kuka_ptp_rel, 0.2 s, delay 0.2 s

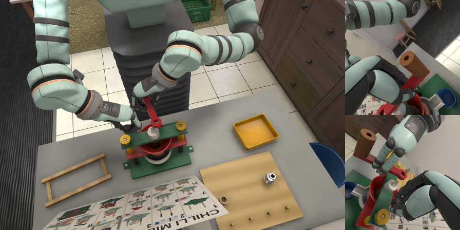R joints 37 21 -5 104 105 -129 11, 463 -142 247, 1 0 -100, 28 96 1, 13, tips 13 26 104, 18 50 105, 3 52 105. L joints 53 14 -40 98 94 -99 10, 400 -76 236, 0 -1 -100, 0 100 -1, 12, tips 15 -25 104, 16 -51 105, 4 -50 105. Torso joints 313. Base. Camera 754 -84 734, -51 11 -85, 25 97 -3

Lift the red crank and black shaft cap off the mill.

R: PTP_REL {A1 -5.36, A2 -1.14, A3 3.99, A4 1.38, A5 -5.18, A6 2.23, A7 -2.72}
R: GRIP(0.0)
L: PTP_REL {A1 -3.77, A2 5.85, A3 2.18, A4 5.50, A5 3.04, A6 -0.93, A7 -0.88}
L: GRIP(0.4)
L: SET_thumb({thumb_x -1.0, thumb_y 0.5, thumb_z 0.1})
